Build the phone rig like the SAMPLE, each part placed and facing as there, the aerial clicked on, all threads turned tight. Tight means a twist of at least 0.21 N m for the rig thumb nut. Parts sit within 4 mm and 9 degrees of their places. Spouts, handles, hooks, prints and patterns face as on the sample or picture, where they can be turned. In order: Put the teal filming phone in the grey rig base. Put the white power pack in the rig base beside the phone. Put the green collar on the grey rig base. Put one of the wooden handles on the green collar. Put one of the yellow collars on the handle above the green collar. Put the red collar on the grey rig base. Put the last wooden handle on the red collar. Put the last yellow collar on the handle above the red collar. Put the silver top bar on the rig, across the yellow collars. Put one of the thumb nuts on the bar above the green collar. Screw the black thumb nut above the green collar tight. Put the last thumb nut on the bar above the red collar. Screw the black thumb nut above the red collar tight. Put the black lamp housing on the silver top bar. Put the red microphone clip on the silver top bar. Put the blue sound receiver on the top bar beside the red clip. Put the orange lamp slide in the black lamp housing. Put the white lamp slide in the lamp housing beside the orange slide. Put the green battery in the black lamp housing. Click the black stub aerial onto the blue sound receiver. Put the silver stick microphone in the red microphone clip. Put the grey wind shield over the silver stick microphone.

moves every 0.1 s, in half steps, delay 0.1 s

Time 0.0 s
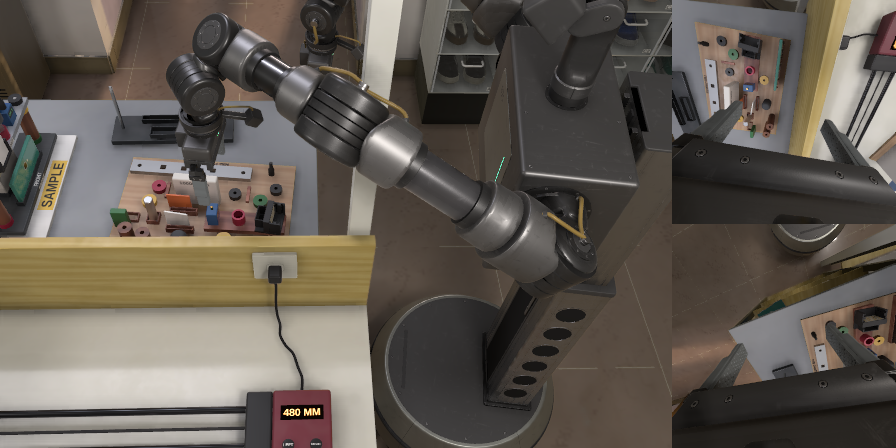C554 R496752521500600500490500401110e531668569 L449725436500600500490500401110e504654402

hold
L504498484499502503500
L509496460501508506500
L517490427503514512500
L522486401504518519500
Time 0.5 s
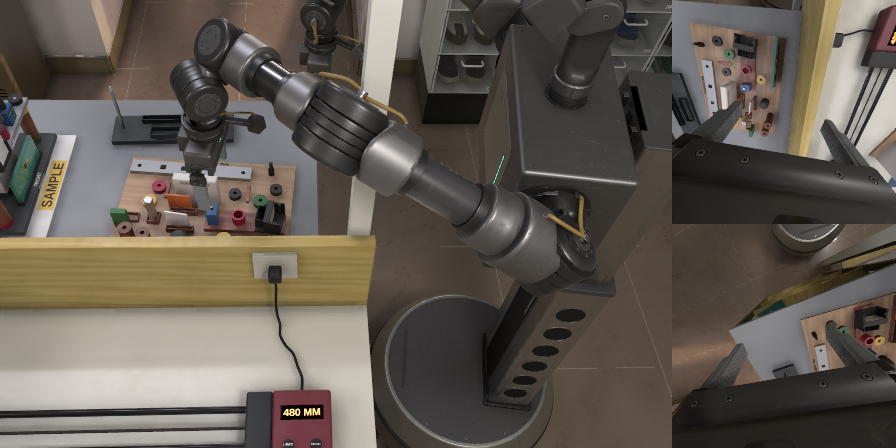C554 R496752521500600500490500401110e531668569 L450725431497600500486500401110e504652396

L528484388505520520500e525466331
L529484385505522520500e538474338
L532484386505522520500e549484343
R501500502 L531484388507522519500e556496348
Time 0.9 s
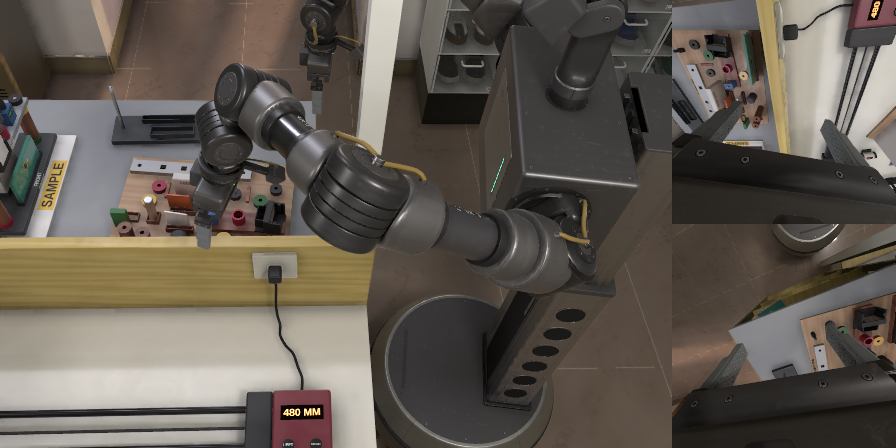C554 R496752521500600500490500401110e531668569 L455722408483598505472500404110e508646364

L530484387507522519500e565508352
L529484385507522519500e574518358
L531486384509522518500e581530363
L530484387509522518500e588542371
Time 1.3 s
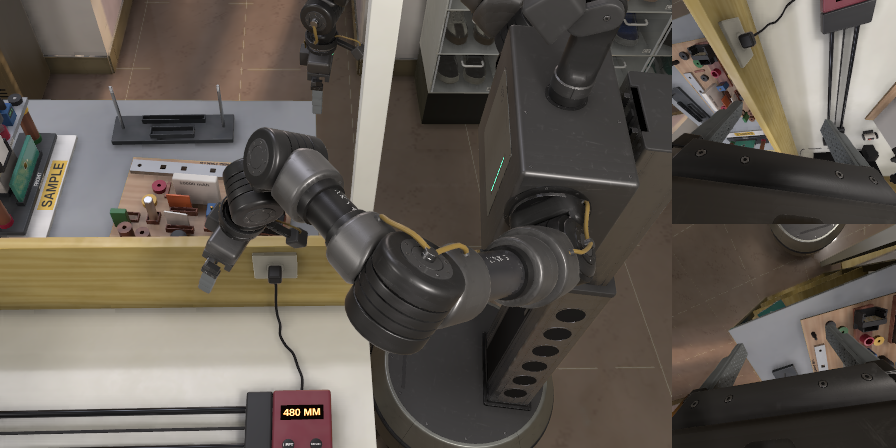C554 R496752521500600500490500401110e531668569 L461719385470594514458500409110e520647333

L530484387511520519500e594554376
L530484389511520519500
L531484388510520517500
L531484391512522516500
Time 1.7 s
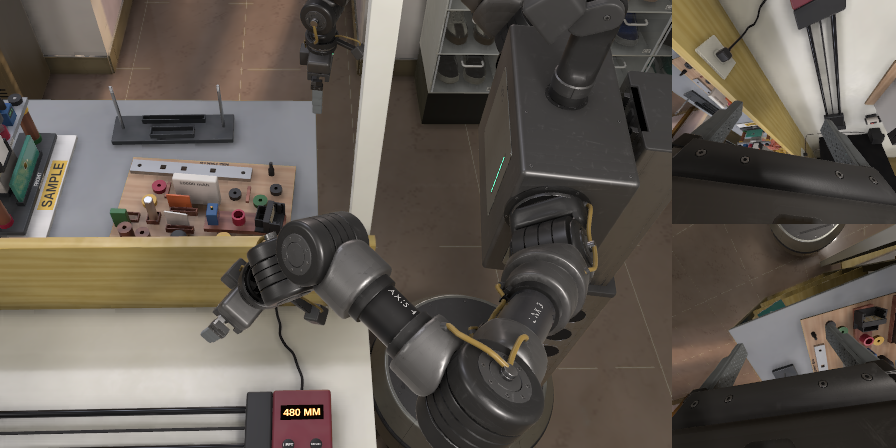C554 R496752521500600500490500401110e531668569 L467715362461588526445500417110e539657308

L526486407511518514500
L519490430508514509500
L510494459503508505500
L502496485
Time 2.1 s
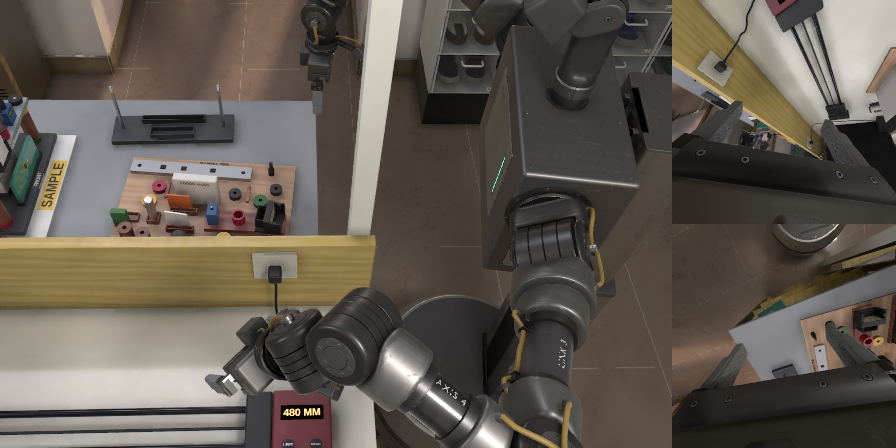C554 R496752520500600500490500401110e531668569 L472713345457582537435500424110e554672294

hold
L499498503500500500500
hold
B500500501
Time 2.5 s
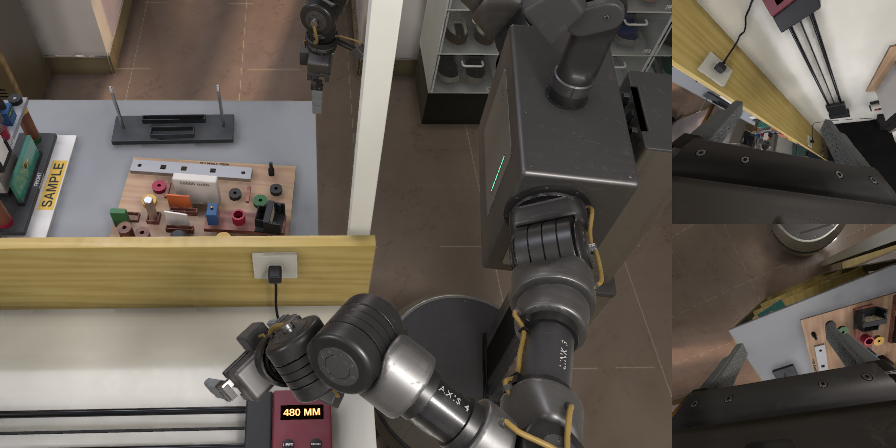C554 R496752521500600500490500401110e531668569 L472712344457582538434500425110e555674293

B500500509
B500500523
R499500498 L501500497 B500500539
L503502493 B500500552
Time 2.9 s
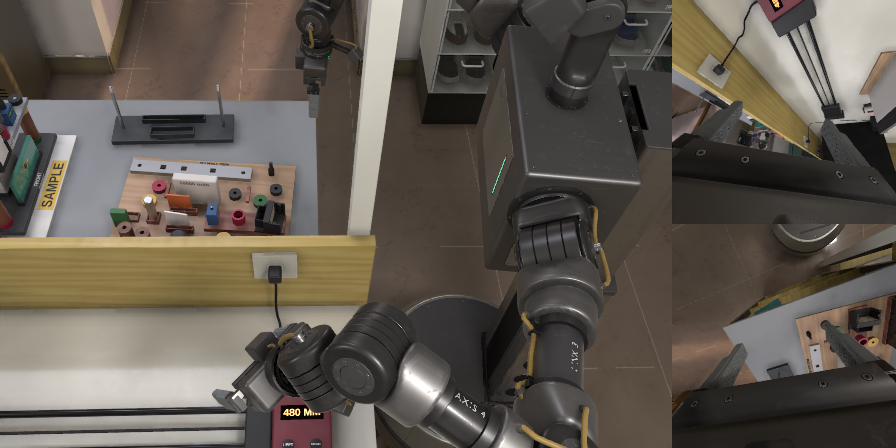C554 R493752516500600500494500400110e527668567 L476712338455582536438500422110e560674292

B500500562
R500498496 L504500495 B500500568
B500500572
B500500571
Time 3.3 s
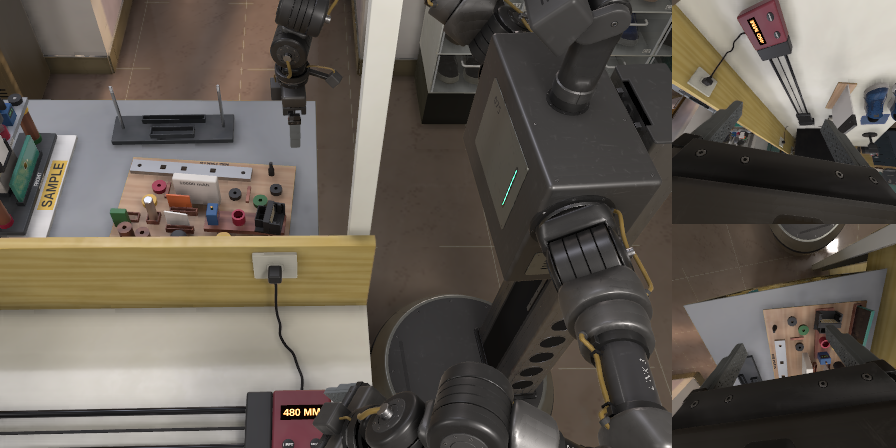C554 R481752492500600500513500401110e506668550 L499713314449582527454500411110e588674285

B500500568
B500500560
R501500502 B500500551
L499500503 B500500538
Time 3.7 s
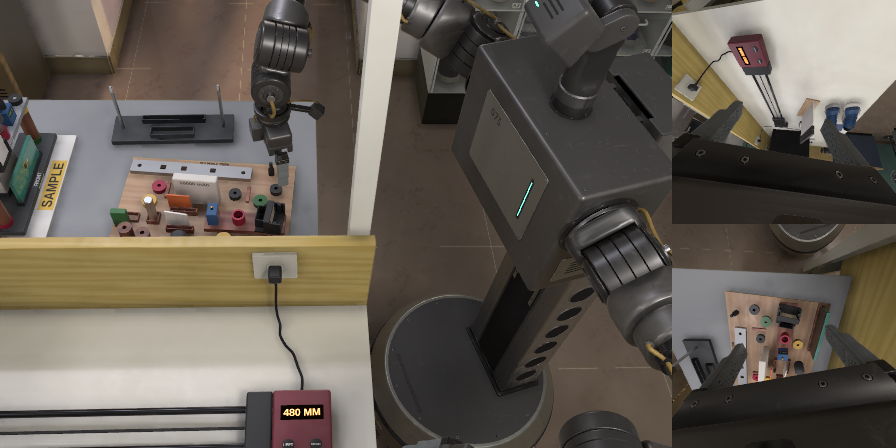C554 R474752466500600500532500405110e486668526 L527713295445582516472500404110e621674284

L498500504 B500500523
R499500505 L496498505 B499500509
L495498503 B495500502
B488500502
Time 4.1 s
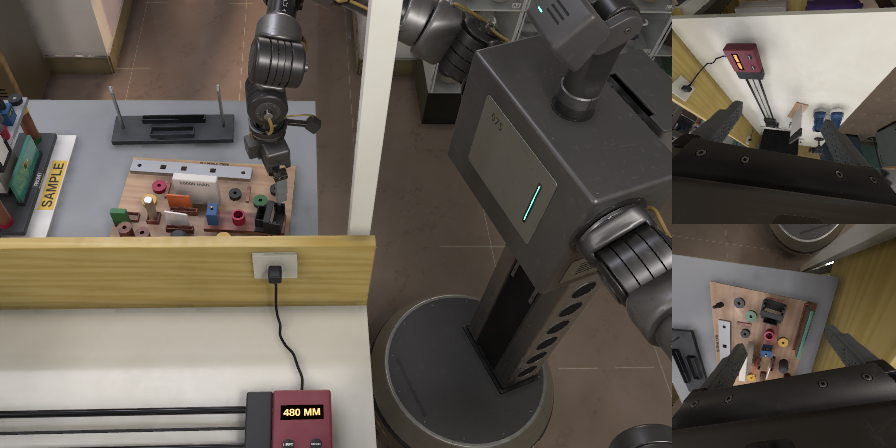C554 R473752458500600500538500407110e480668517 L536713291444582513478500402110e633674286

B479500504
L508498502 B470500506
R508496502 B462500508
B455500509
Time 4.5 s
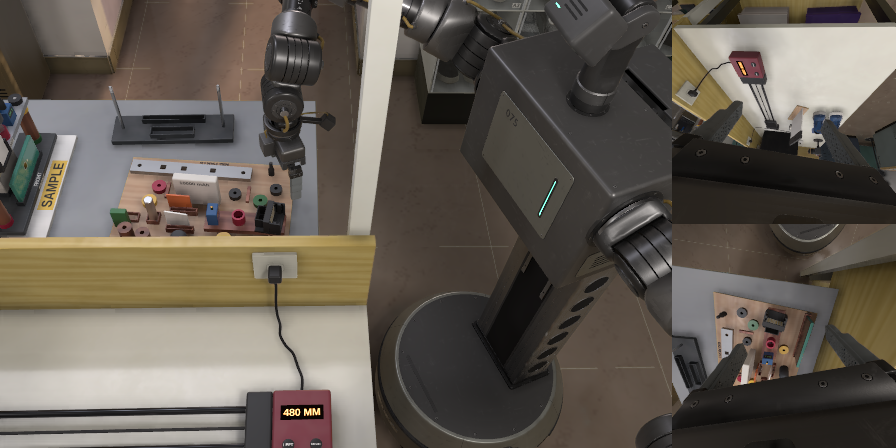C554 R482752460500600500539500408110e487668519 L546713294444582512479500402110e642674289

B449499511
B443499512
B439499512
B435499511
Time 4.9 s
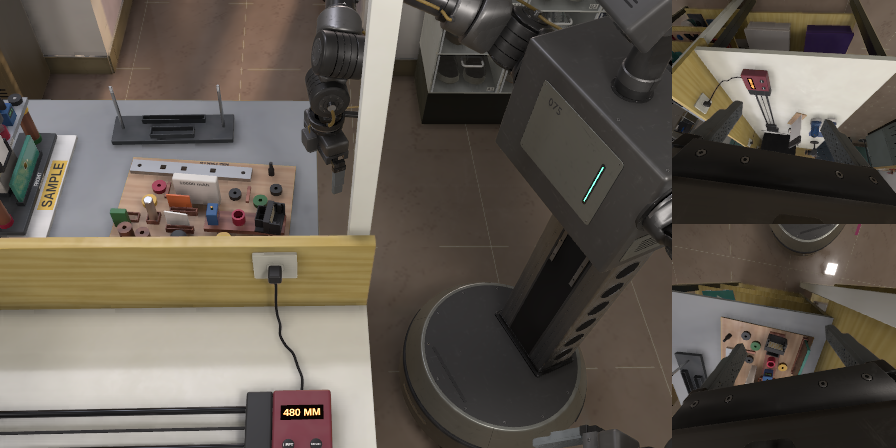C554 R503752465500600500542500409110e505668523 L573713301444582510483500402110e668674299

B432499513
B430499513
B430499514
B431499514
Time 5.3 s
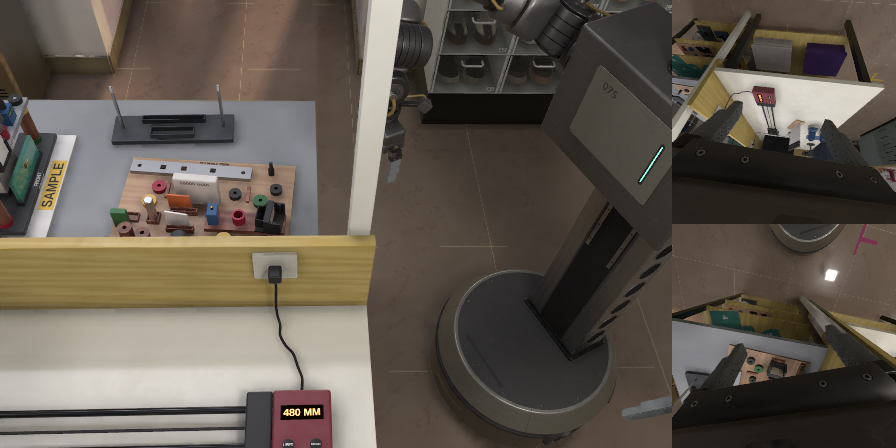C554 R530752473500600500546500411110e529668531 L606713312443582508487500401110e700674313

B433499513
B434499512
B438499512
B442499511
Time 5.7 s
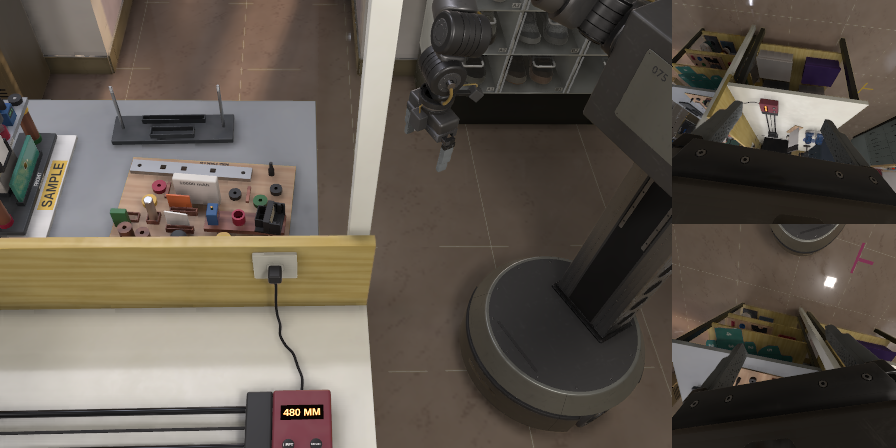C554 R555752481500600500549500413110e552668539 L639713323443582506491500400110e732674329

B448500510
B454500508
B462500508
B470500508
